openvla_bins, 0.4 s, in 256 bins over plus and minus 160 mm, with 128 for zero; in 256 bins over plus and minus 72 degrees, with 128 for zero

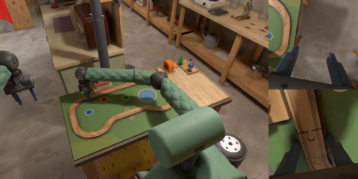R -336 51 1330, 1 73 68, 43 61 -67, 54. L -491 48 845, 2 73 68, -91 30 -30, 54. Base. Camera 965, -2 -73 -68

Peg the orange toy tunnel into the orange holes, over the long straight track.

128 111 113 128 128 128 125 128 128 128 128 128 128 126 128 128 128
